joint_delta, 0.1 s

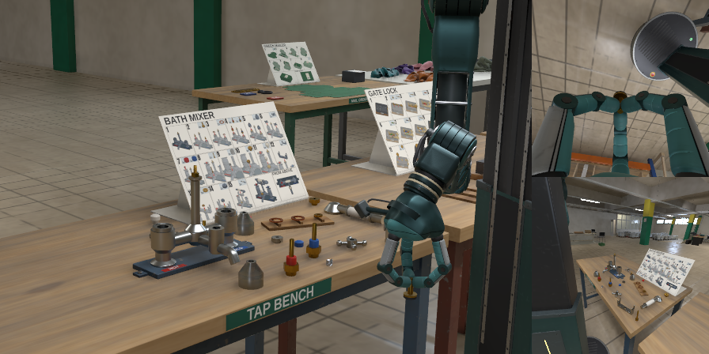R joints -60 -4 122 -28 -89 -139, 281 239 979, 0 0 -100, -98 -20 0, 4, tips 0 -10 136, 9 5 136, -10 6 136. Torso joints 825. Base. Camera 908 1342 1465, -31 -92 -24, -95 32 1

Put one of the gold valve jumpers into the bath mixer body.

R497499502498499502496t500504497i495496496m505494495 B549500511
